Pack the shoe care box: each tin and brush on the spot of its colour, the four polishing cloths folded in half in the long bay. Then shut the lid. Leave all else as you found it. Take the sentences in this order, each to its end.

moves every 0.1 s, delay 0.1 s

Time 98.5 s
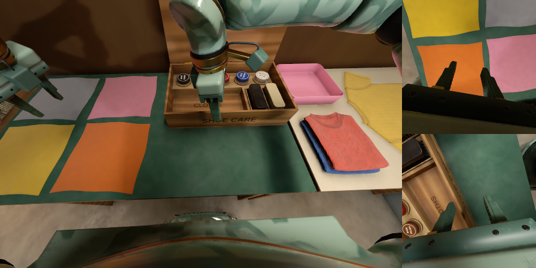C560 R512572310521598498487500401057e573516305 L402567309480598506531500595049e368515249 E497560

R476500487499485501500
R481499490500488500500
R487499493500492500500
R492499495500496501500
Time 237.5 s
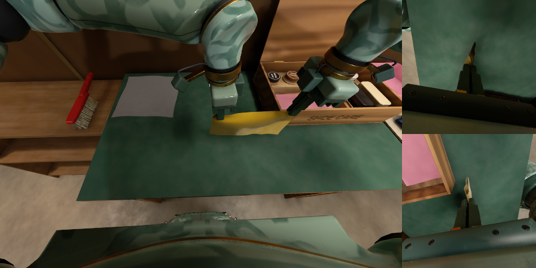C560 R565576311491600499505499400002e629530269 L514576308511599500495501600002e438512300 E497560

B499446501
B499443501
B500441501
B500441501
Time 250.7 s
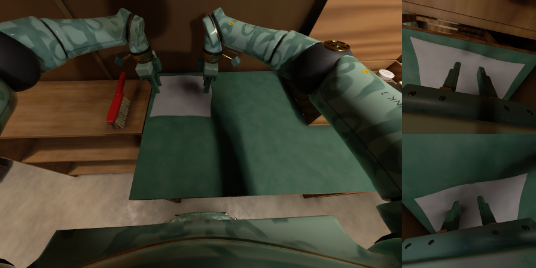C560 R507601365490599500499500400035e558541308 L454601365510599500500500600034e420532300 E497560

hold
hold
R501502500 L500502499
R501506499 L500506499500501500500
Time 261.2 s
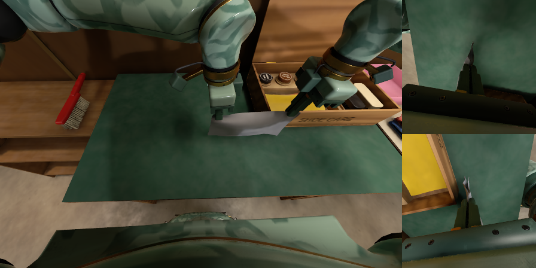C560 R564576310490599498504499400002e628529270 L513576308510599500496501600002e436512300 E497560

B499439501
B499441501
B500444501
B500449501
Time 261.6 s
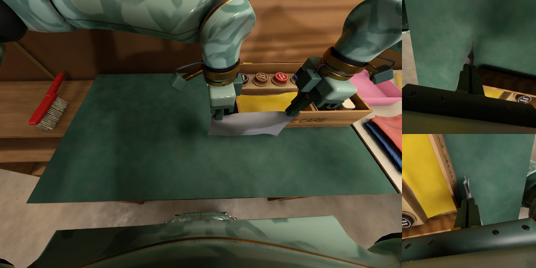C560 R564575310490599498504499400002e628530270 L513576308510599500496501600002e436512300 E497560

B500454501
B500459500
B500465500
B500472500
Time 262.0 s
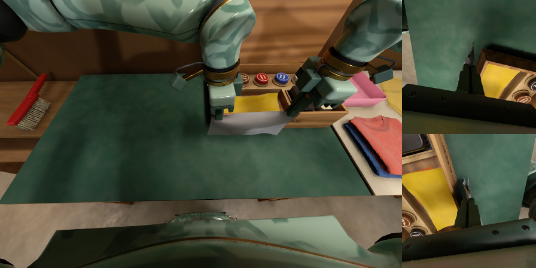C560 R564575310490599498504499400002e628530270 L513576308510599500496501600002e436512300 E497560

B500479500
B500486500
hold
hold
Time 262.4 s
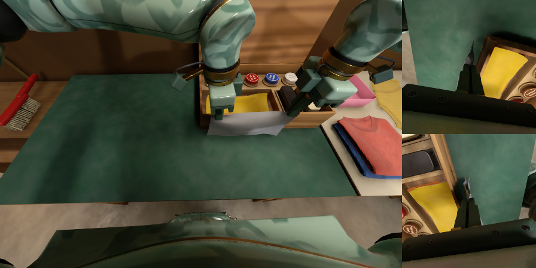C560 R564576310490599498504499400002e628530270 L513576308510599500496501600002e436512300 E497560

hold
hold
hold
hold
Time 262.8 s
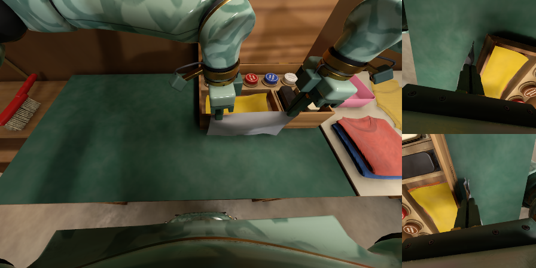C560 R564575310490599498504499400002e628529270 L513576308510599500496501600002e437512300 E497560

hold
hold
R500500501 L500500502
R500501504 L500501505
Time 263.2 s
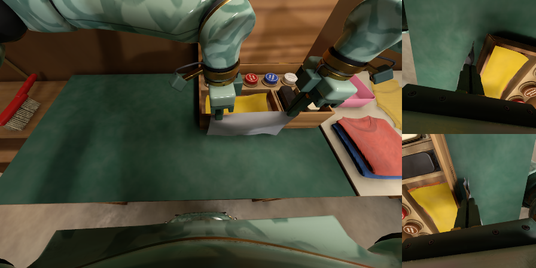C560 R564575310490599498504499400002e628530270 L513576308510599500496501600002e437512300 E497560

R500502508500501500500 L499502509500501500500
R500503512501501500500 L499502514
R499504515501501500500 L499503517501501500500
R499504517501501500500 L499504519501501500500
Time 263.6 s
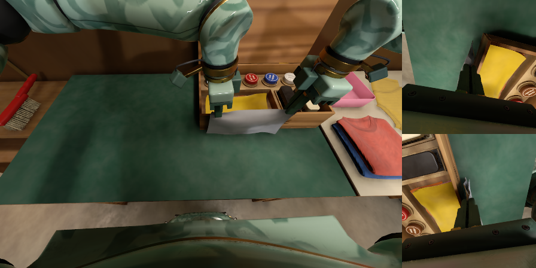C560 R564576313490599499503499400002e627530272 L513576312510599499497501600002e437513300 E497560

R499504519501501500500 L499505520
R499505519 L499505520500501499500
R499505519 L498505519
R499505519 L498504520
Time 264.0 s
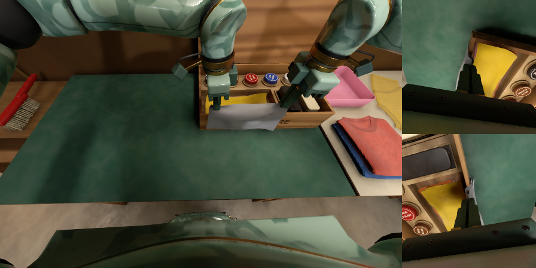C560 R564578321490599500502500400002e625530276 L512579320511599500498501600002e438515301 E497560

R499505520 L499505520
R499506520 L500506519
R499507519 L499507519
R499507518 L499507519
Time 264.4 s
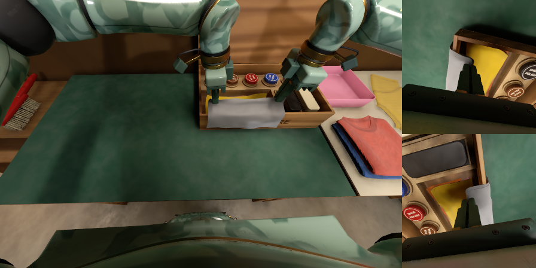C560 R563581329490599499502500400002e621531280 L512581329511599499499501600002e440517301 E497560

R499508518 L499508519
R499508519 L499509518
R499509519 L499509518
R498509518 L499509518
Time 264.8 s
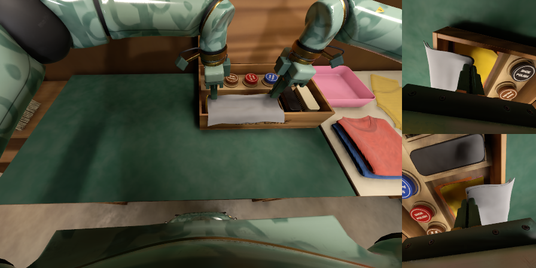C560 R563584337490599499502500400002e617532285 L511585337511599500499501600002e443520302 E497560

R499510517 L499510517
R499510517 L499510517
R499511516 L500511516
R499513515 L500513515
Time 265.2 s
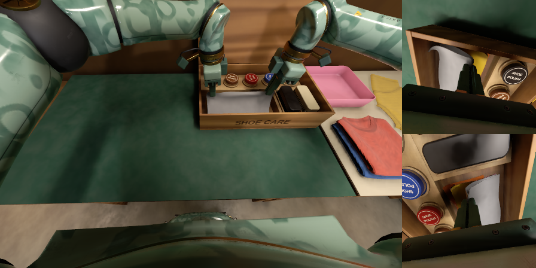C560 R563589345490599499502500400002e613534289 L511589344511599500499500600002e447524302 E497560

R499514512 L500514512
R499513509 L499514509
R499509506 L500510506
R500506503 L500506503
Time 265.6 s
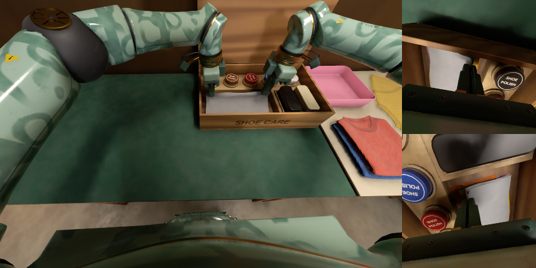C560 R562595350490600500502500400002e610537292 L510595350511599500499500600002e452529302 E497560

hold
R500500500
hold
hold
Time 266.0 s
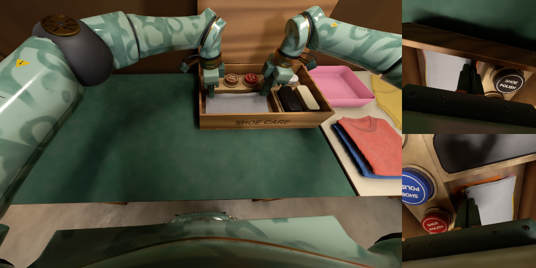C560 R562596352490600500502500400002e609538292 L510596351511599500499500600002e452530302 E497560

hold
hold
R500499499
R501499499
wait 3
R500499499500501501514 L500500500500500500514
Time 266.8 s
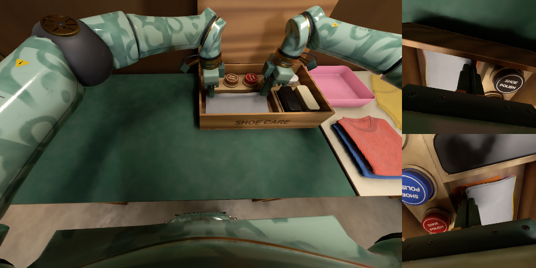C560 R563596351490600500502500400002e609538292 L510596351511599500499500600002e452530302 E497560

hold
R500499499500500500500 L500499499
hold
hold
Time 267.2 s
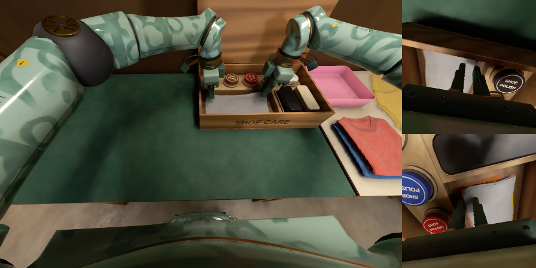C560 R563596351490599500501500400016e609538292 L510596351511599500499500600016e452530302 E497560

hold
R500499501500500500503 L500499501
R500498503 L500498502
R499495506 L500495505500500500503
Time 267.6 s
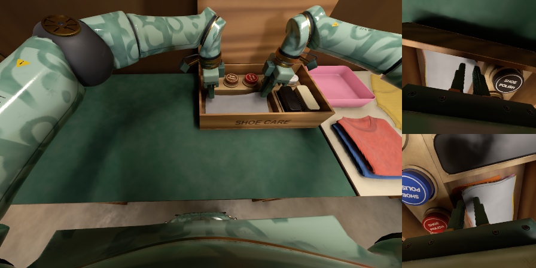C560 R563596352490599500501500400019e609537292 L510596351511599500499500600016e453530302 E497560

R499490508 L500491508
R499484508500500500504 L500484508500500500504
R500477504 L499477504
R500473497500500500504 L499473498500500500504
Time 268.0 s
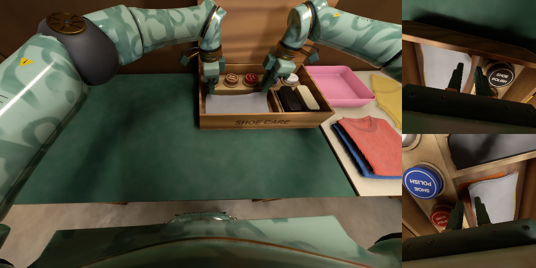C560 R562590355490599500501500400023e607534294 L510590354511599500499500600023e456528301 E497560

R501472490 L498472491
R503474486500500500504 L497473486500500500504
R504475483 L497475483
R503479483 L497479483
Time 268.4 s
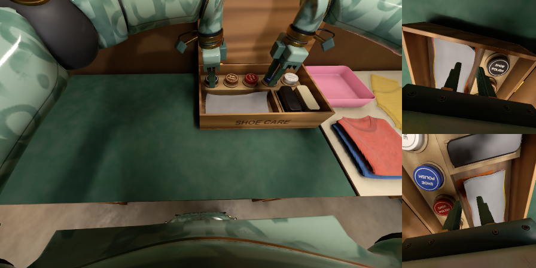C560 R563580351489599500501500400031e609530292 L510580350511599500499500600031e452522301 E497560

R502482485 L498483485
R501487489500500500503 L498488488500500501503
R501492493 L499491492
R501495496 L499495496
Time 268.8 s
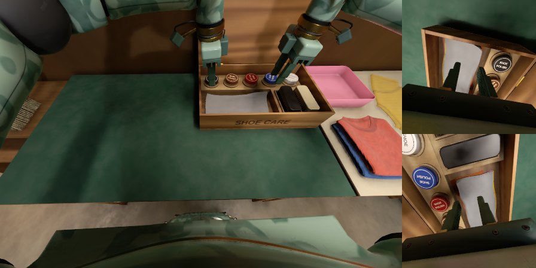C560 R564574346489599500501500400034e613527288 L509574345510599501499499600034e446516301 E497560

hold
L500499499
hold
hold
R500497500501500499500 L496498497
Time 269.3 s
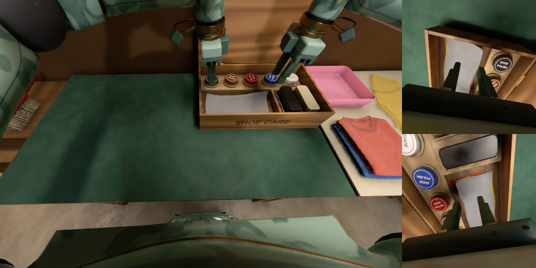C560 R564573345489599500501500400034e614526288 L509573344510599500499500600034e446515301 E497560

R499494501503500499504 L491495494
R498489502505500499500 L484491490500501500500
R498485504507500499506 L477487485500502501500
R497480506510500498500 L469484481500503502500
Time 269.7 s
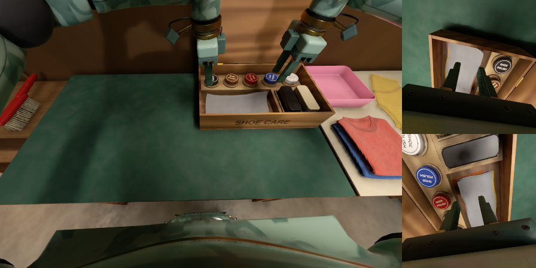C560 R564571346490599504501504400038e614525287 L505572342510599500499500600034e441513300 E497560

R497475507512501497506 L463483478500503502500
R497472508513501497500 L459485477499503502500
R497470509514501497506 L457489477499504502503
R496470510514501497500 L456494478499505502500
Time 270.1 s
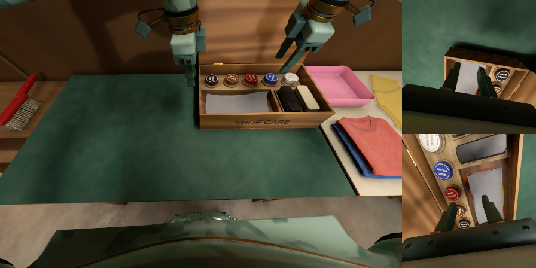C560 R563561349494598519501520402050e614522286 L491566334508600500503499600034e425507297 E497560

R496470511514500498505 L455497478500505502500
R495470512514500498500 L455500479500504502500
R495471514514501498506 L455501479499504502504
R495470516515501499500 L455502480499505502500
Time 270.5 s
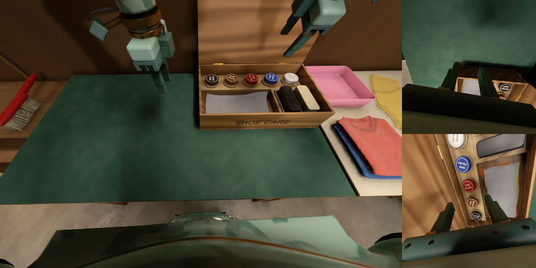C560 R561549353498592539501539408061e614517285 L473564325506600501510499600037e408505290 E497560

R495470517515500500505 L454502480500505502500
R494470518515500500500 L454502479500505502500
R494470519514500500505 L455502479499505502505
R493470521514500500500 L455502480499505502500
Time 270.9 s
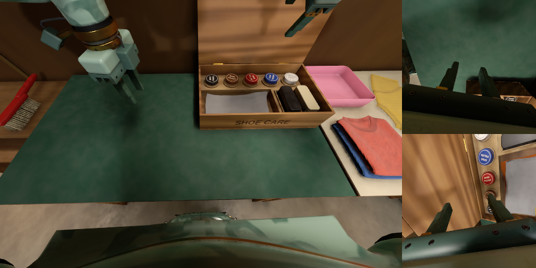C560 R559537361499582557501557418072e613514286 L455565316504600501517499599041e391506279 E497560

R494470521515500500504 L455502480500505502500
R494471520515500500500 L454502480500505502500
R494472518514500500503 L455501480499505502503
R495476515511500500500 L460501482499504502500
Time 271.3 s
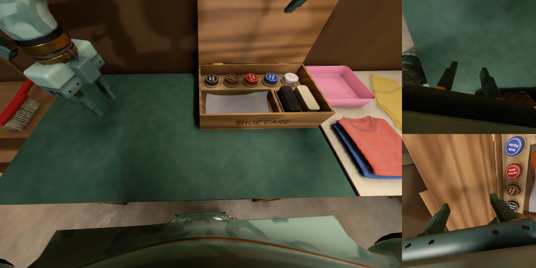C560 R557525369499569572501572431081e610512287 L436566308502600501524499597046e378509265 E497560

R496480512509500500500 L467501485500503502500
R497486508507500500500 L477501489500502502500
R498492505 L485500493
R500497502502500500500 L493500497499501501500
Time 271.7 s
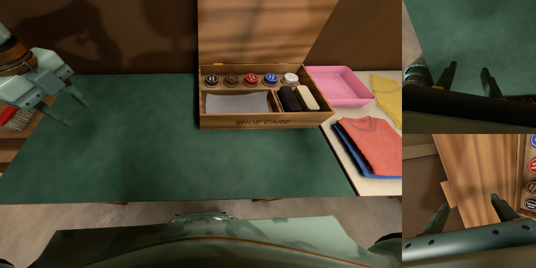C560 R555516375499559581501581441084e608511289 L423567302501600501529499596049e370514253 E497560

hold
hold
hold
E499498
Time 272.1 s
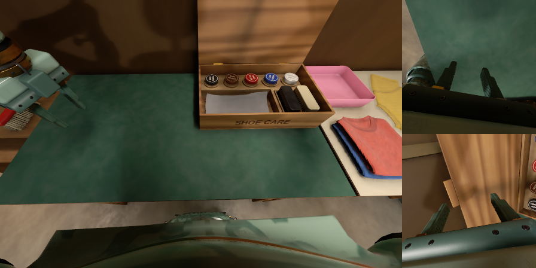C560 R554516375499557582501582443084e608511289 L421567301500600500530500596049e369514251 E497560

E492482
E479452
E465419
E456395
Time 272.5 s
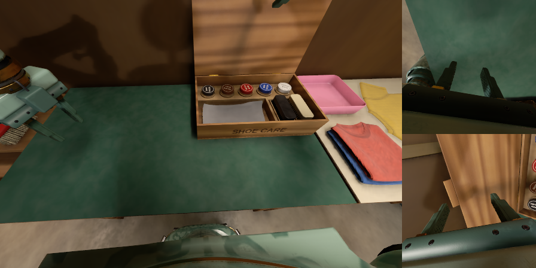C554 R548518376495557582504582443084e605513292 L418569296500600500525500597049e369516244 E495554

E454390
E461407
E474439
hold
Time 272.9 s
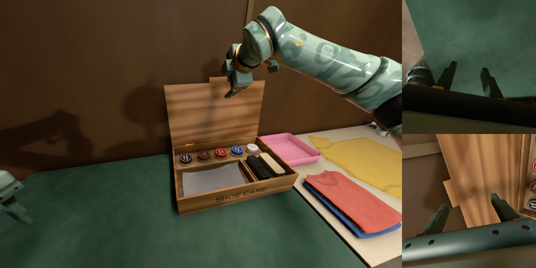C529 R521527378481557580514582444084e592522306 L408578276500600500507500600049e369525216 E484530

hold
hold
hold
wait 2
R500499501
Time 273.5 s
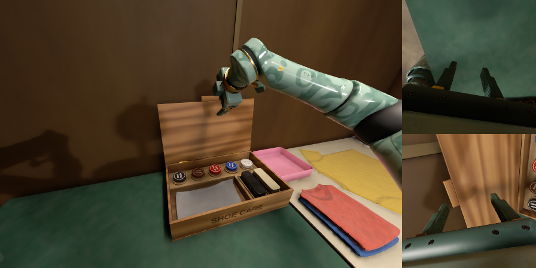C525 R516528378478557579516582445084e590524308 L406580273500600500504500600049e369527211 E483526

R500498503499500500496
R499497507498500500500
R498497510497500499493
R497496515496500499500
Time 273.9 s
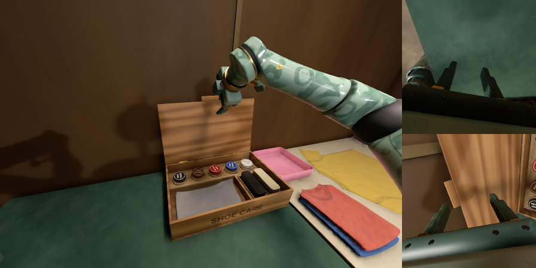C525 R516528380478559578516581444080e588524309 L406580273500600500504500600049e369527211 E483526

R497496518495500499493
R497496521494500499500
R497498522494500498495
R496503521495500498500
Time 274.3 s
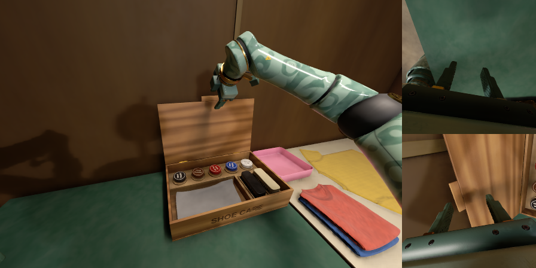C525 R515527387479565573517576438066e581521311 L406580273500600500504500600049e369527211 E483526

R496508518497500499500
R497510514498500499500
R498509510498500499497
R498505506
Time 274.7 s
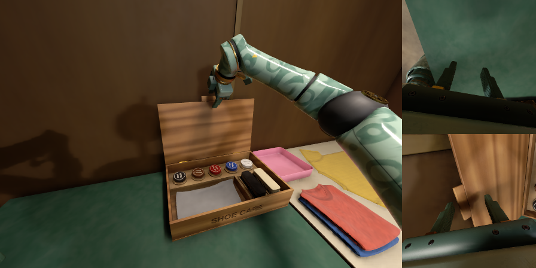C525 R513529395480570569519572433061e572521312 L406580272500600500504500600049e369527211 E483526

R499503504499500500500
hold
hold
hold
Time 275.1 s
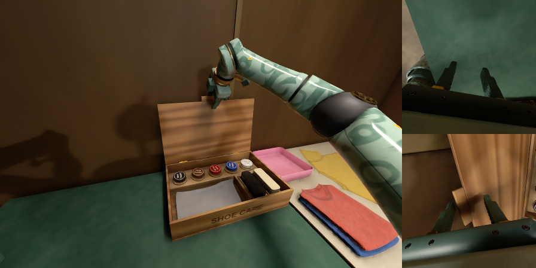C525 R513531398481571568519571432058e570522313 L406580273500600500504500600049e369527211 E483526

R500502497500500500497
R501505496500500500494
R503504493500500501500
R504502490500499501496
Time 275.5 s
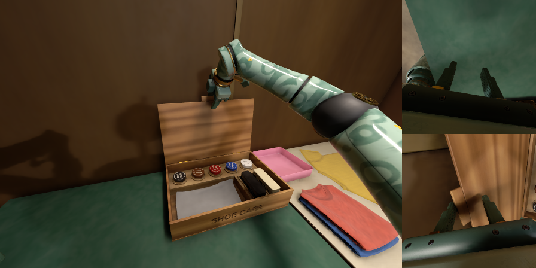C525 R513532397481571568519571432053e571522313 L406580273500600500504500600049e369527211 E483526

R504501487499499501500
R505500485499499501494
R506499481499498502500
R507499479499497503494
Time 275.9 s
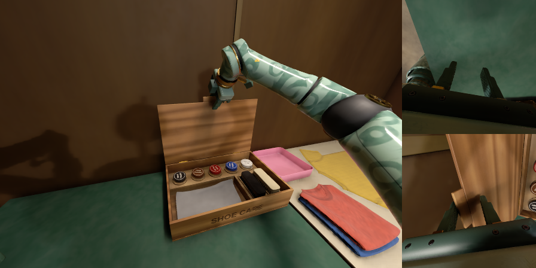C525 R514532392479570568519571432044e577523312 L406580273500600500504500600049e369527211 E483526

R507499477498497503500
R507499475498497503495
R508499474498496504500
R508501474499495505496
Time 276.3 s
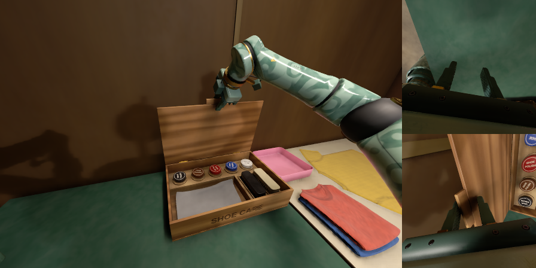C525 R517532383473570566519571432033e586524310 L406580272500600500504500600049e369527211 E483526

R508503474499495505500
R508504475498495505497
R508504475498494505500
R508505474498494506500
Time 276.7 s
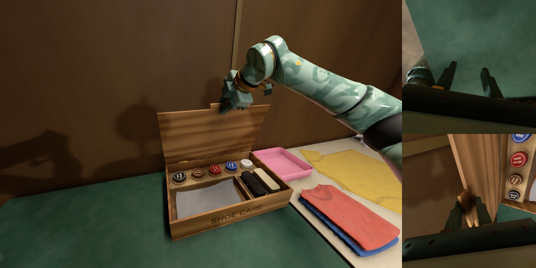C525 R520533372464569563519571432026e596528306 L406580273500600500504500600049e369527211 E483526

R508507475498494506500
R508508476499493506496
R508510476499493507500
R508510476499493507500
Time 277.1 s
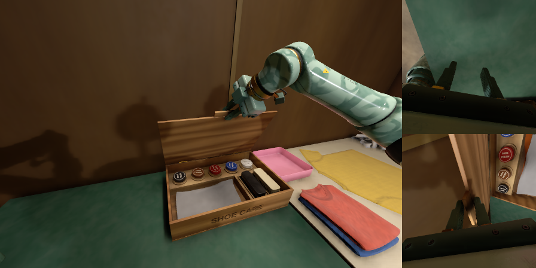C525 R523536362453567558519572433023e606533301 L406580273500600500504500600049e369527211 E483526

R508511477499493507500
R507512477500493506500
R507513478500493506500
R507513478501493507497
